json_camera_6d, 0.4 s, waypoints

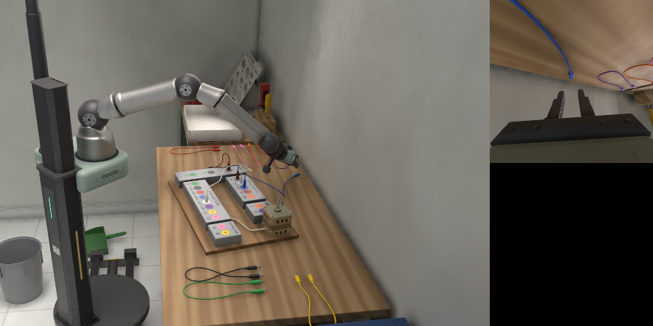R 196 4 2038, 48 36 80, -76 -30 58, 26. Base. Camera 1805, 5 -90 -43
{"arm": {"position": [0.196, 0.004, 2.038], "rotation": [-0.449, 0.884, -0.129, -0.755, -0.299, 0.583], "gripper": 0.026}, "base": [0.000, 0.000, 0.000]}

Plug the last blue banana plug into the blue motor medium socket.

{"arm": {"position": [0.215, 0.048, 2.086], "rotation": [-0.467, 0.877, -0.115, -0.744, -0.320, 0.586], "gripper": 0.026}, "base": [0.000, 0.000, 0.000]}
